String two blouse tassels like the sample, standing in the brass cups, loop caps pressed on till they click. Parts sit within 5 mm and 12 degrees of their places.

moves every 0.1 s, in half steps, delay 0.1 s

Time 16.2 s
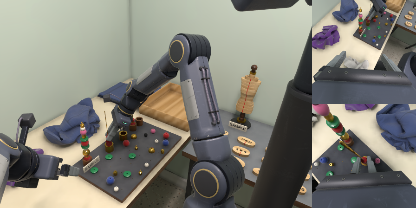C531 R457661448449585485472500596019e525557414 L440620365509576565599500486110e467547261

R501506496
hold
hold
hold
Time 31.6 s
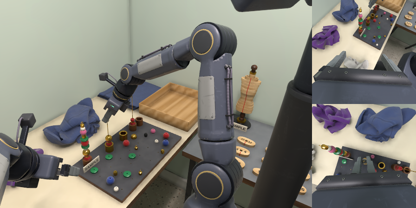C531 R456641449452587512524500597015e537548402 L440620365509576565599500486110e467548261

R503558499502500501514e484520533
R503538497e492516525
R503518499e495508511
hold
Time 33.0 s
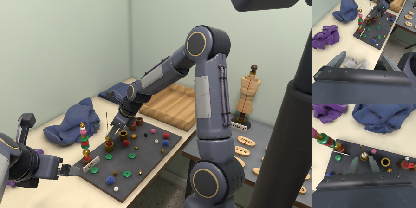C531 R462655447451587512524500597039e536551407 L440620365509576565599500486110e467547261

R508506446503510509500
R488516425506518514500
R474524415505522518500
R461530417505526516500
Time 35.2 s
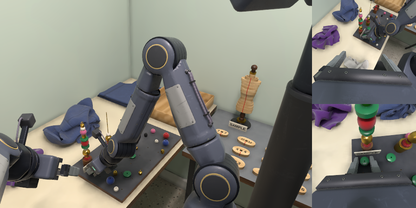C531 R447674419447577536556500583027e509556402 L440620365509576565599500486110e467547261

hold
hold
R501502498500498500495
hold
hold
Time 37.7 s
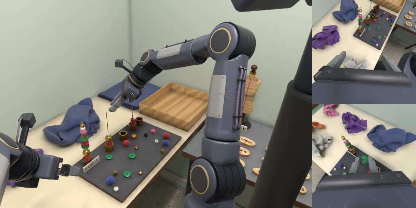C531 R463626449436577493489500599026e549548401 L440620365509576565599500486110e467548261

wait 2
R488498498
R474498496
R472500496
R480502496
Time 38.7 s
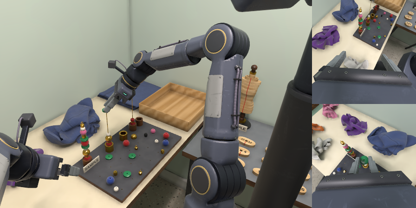C531 R457627449436577493489500599026e547549404 L440620365509576565599500486110e467548261

R503538499
R501558498
R501572498
R503580497
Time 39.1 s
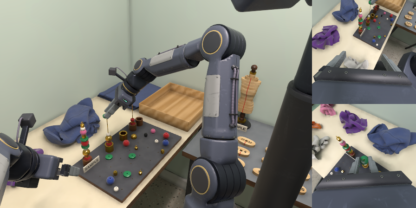C531 R457637449436577493489500599026e544552409 L440620365509576565599500486110e467548261

R503572497
R501556498502498501515
R501532498
R501516496500500500500
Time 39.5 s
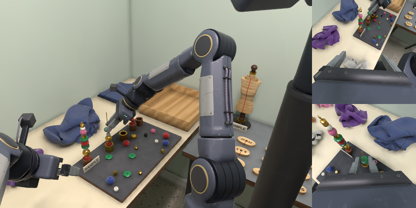C531 R457651449436577493488500599026e542556415 L440620365509576565599500486110e467548261

R503504499
hold
hold
hold
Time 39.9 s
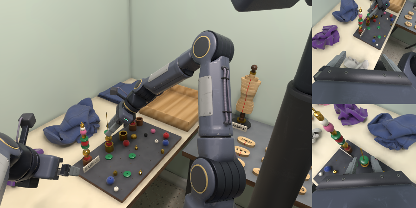C531 R457652449436577493489500599041e542557416 L440620365509576565599500486110e467548261

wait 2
R513496500
R529492501500500500495
R547490502
R559490506501498498500
R555498511502494494500
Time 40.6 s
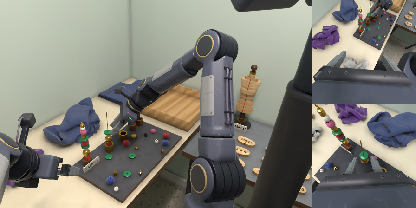C531 R462651449436577493489500599041e545555414 L440620365509576565599500486110e467548261

R543510516501490490500
R534522519502486486500
R529532522503482482500
R523540520503484484500
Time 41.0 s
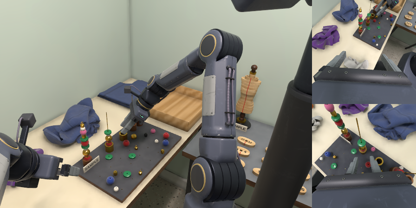C531 R473654453443582489480500598036e545556415 L440620365509576565599500486110e467548261

R519544519504486487500e488526532
R514536510502492492500
R508524507501496496500
R504510501
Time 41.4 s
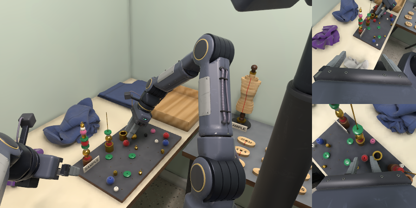C531 R477663457451586486472500596036e543560420 L440620365509576565599500486110e467547261

hold
hold
hold
hold
R495514496
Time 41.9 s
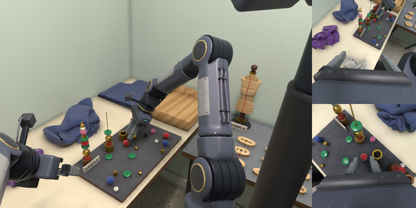C531 R477663457452586486472500596036e543561421 L440620365509576565599500486110e467547261

R490530493
R484542491
R483542493503500499487
R489530495
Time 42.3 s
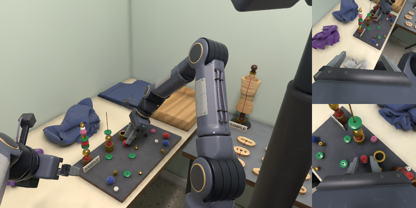C531 R474670456452586485472500596036e541563424 L440620365509576565599500486110e467548261

R495516496500500500500
hold
hold
hold
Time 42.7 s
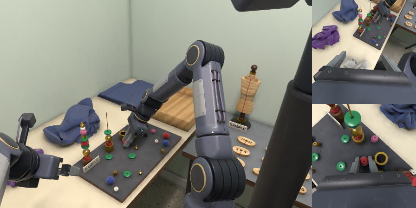C531 R473674456452587486472500596026e539566426 L440620365509576565599500486110e467547261

hold
R501498498500500500495
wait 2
R503486497
R501470496
R497444495
R492422493
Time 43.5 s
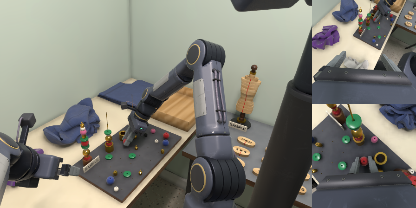C531 R473671456452587486472500596026e540564424 L440620365509576565599500486110e467547261

R486408491
R479400487
R474396483
R474400483
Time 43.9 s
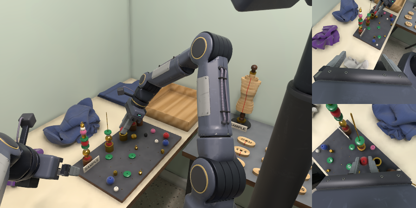C531 R470653454452587486472500596026e541556415 L440620365509576565599500486110e467547261

R476408484
R479420485
R481432488
R486448490
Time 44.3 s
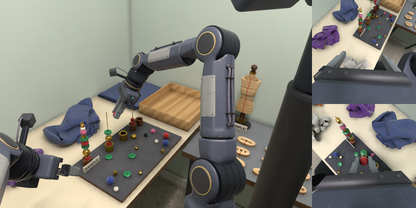C531 R464633451452587486472500596026e543551408 L440620365509576565599500486110e467547261

R490464493
R495478496
R499490497
hold
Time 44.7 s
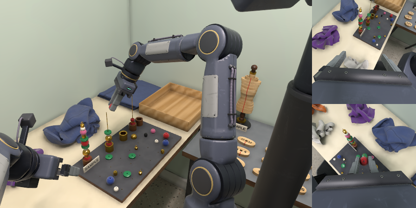C531 R462625450452587486472500596026e543550406 L440620365509576565599500486110e467547261

hold
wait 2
R487498494
R476498490
R474500490
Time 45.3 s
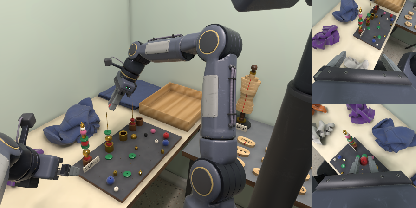C531 R461625450452587486472500596026e543550406 L440620365509576565599500486110e467547261

R480502492
R487504494
R495506494
R501510496
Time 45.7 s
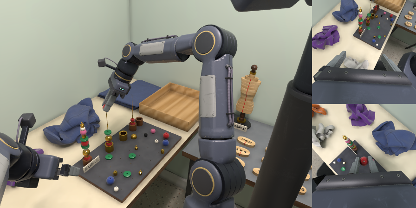C531 R456626448452587486472500596026e540551407 L440620365509576565599500486110e467547261

R501518498
R503534499
R503550499e496512520
R501566498
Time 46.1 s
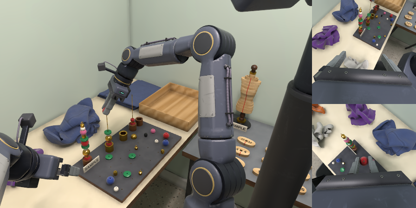C531 R456632448452587486472500596026e539552410 L440620365509576565599500486110e467547261

R501572498
R503566499
R503548499502500501515
R503530499
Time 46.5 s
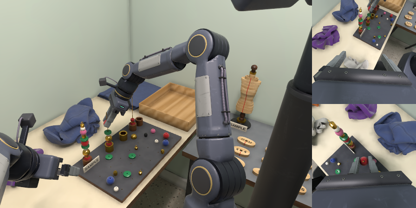C531 R456645448452587485472500596026e537555414 L440620365509576565599500486110e467547261

R501514498500500500500
R501504498
hold
hold
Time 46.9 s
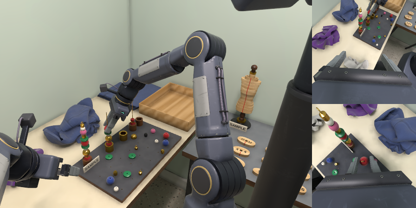C531 R456650448452587486472500596041e536557416 L440620365509576565599500486110e467547261

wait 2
R513496500
R526494504
R545490510
R557488511
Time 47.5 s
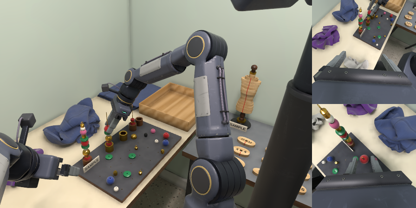C531 R458649449452587486472500596041e538556415 L440620365509576565599500486110e467547261

R557492499500498500500
R550502480500496500500
R543512455500492500500
R538522430500488500500
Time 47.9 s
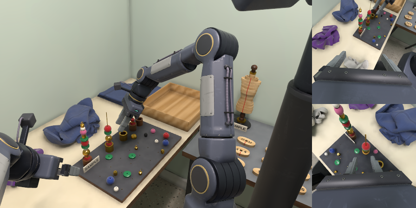C531 R471649448452586485470500595041e545552410 L440620365509576565599500486110e467547261

R532528411500488500500
R529532406500488500500
R525536412500488500500
R525540420500488500500
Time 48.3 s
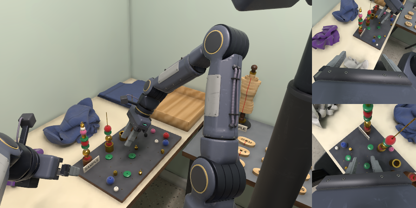C531 R477655430453586481461500592041e548549405 L440620365509576565599500486110e467547261

R521538433500492500500
R515532450501494498500
R511524466
R507514479500498500500
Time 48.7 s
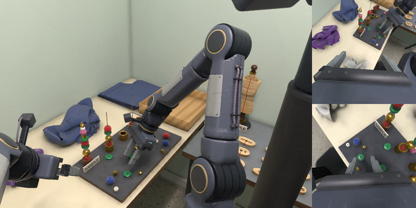C531 R481662418455587479457500590041e548549405 L440620365509576565599500486110e467547261

R503506490
hold
hold
hold
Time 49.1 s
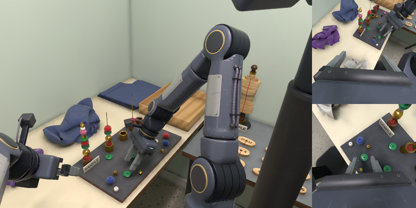C531 R481665415455587478456500590041e548550406 L440620365509576565599500486110e467547261

hold
R495514494
R490530493
R486542490
R486542490500500500482e484532545
